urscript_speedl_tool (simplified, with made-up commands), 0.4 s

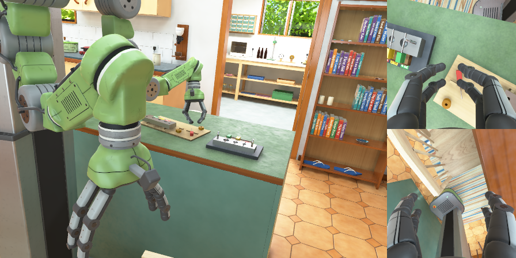R -91 308 370, 2 100 -1, -73 1 -69, 126, tips 18 -74 147, 18 74 147, -18 74 147, -18 -74 147. L 40 386 1219, 12 94 -32, -98 16 12, 22, tips 18 19 147, 18 -19 146, -18 -19 146, -18 19 147. Base. Camera 474, 3 33 94, 100 -8 0

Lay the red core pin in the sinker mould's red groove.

right: speedl(in_tool([-0.001, -0.001, 0.000, 0.00, 0.00, 0.00]), a=5)
right: rq_move(0)
right: set_thumb([0.000, 0.000, 0.000])
right: set_index([0.000, 0.000, 0.000])
right: set_middle([0.000, 0.000, 0.000])
right: set_ring([0.000, 0.000, 0.000])
left: speedl(in_tool([-0.007, 0.023, 0.005, -0.01, 0.11, -0.27]), a=5)
left: rq_move(210)
left: set_thumb([0.000, 0.000, 0.000])
left: set_index([0.000, 0.000, 0.000])
left: set_middle([0.000, 0.000, 0.000])
left: set_ring([0.000, 0.000, 0.000])
set_base([0.000, 0.000, 0.000])
